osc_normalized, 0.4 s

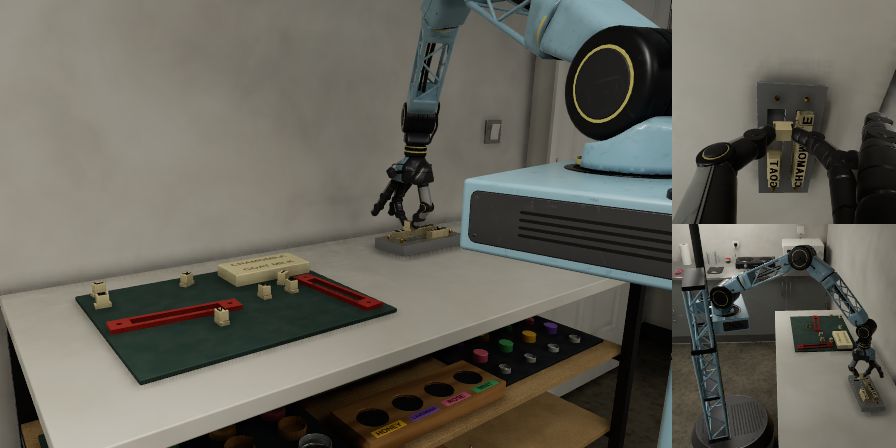R 704 -481 91, 5 -1 -100, 98 -17 5, 18, tips 0 -22 175, 30 110 169, 0 19 178, -30 101 173. Base. Camera -106 765 395, 64 -74 -21, -75 -66 2

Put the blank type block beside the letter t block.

[-0.092, -0.300, -0.009, -0.002, -0.002, -0.023, 0.97, 0.000, 0.000, 0.000, 0.000, 0.000, 0.000, 0.000, 0.000, 0.000, 0.000, 0.000, 0.000, 0.000, 0.000, 0.000]
